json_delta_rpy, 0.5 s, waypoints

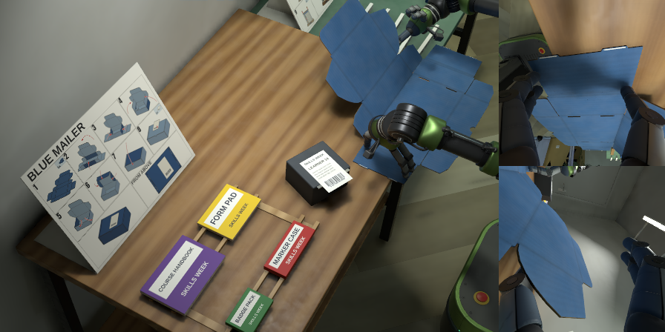R 650 -120 133, 18 94 28, -34 -21 92, 118, tips 0 -68 146, 12 67 147, -12 67 147. L 508 233 23, -9 -24 -97, 97 -25 -3, 119, tips 0 69 146, 12 -68 146, -12 -67 147. Base. Camera 159 1466 1444, 34 -55 -76, -85 -53 0

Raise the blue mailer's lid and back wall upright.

{"right": {"position": {"x": -49.1, "y": -6.7, "z": 26.3}, "rotation": {"roll": 1.8, "pitch": -6.7, "yaw": 6.9}, "thumb": {"thumb_x": 0.0, "thumb_y": -0.1, "thumb_z": -0.3}, "index": {"index_x": 0.0, "index_y": 0.8, "index_z": -0.7}, "middle": {"middle_x": 0.0, "middle_y": 0.8, "middle_z": -0.7}}, "left": {"position": {"x": 2.3, "y": 6.9, "z": -22.0}, "rotation": {"roll": -0.8, "pitch": 1.0, "yaw": 0.9}, "thumb": {"thumb_x": 0.0, "thumb_y": -0.3, "thumb_z": 0.2}, "index": {"index_x": 0.0, "index_y": 1.0, "index_z": 0.0}, "middle": {"middle_x": 0.0, "middle_y": 0.1, "middle_z": 0.1}}}
